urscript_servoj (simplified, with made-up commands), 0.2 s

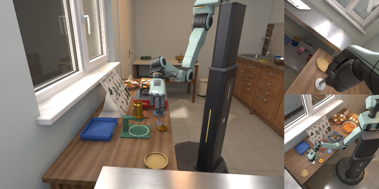R joints -93 25 93 22 -82 -30, -51 628 179, -4 7 -100, -60 79 8, 2, tips 20 45 148, 30 67 150, 8 64 149, -13 49 71. Torso joints 710. Base. Camera -546 1249 561, 66 -66 -35, -71 -71 -1
servoj([-1.6300, 0.4399, 1.6161, 0.3800, -1.4294, -0.5241])
rq_move(252)
set_thumb([0.020, 0.045, 0.148])
set_index([0.030, 0.067, 0.150])
set_middle([0.008, 0.064, 0.149])
set_ring([-0.013, 0.049, 0.071])
set_torso([0.710])
set_base([0.000, 0.000, 0.0000])

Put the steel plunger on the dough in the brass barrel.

servoj([-1.6217, 0.5001, 1.6808, 0.3817, -1.5539, -0.4834])
rq_move(255)
set_thumb([0.020, 0.052, 0.146])
set_index([0.030, 0.063, 0.149])
set_middle([0.008, 0.062, 0.148])
set_ring([-0.013, 0.050, 0.069])
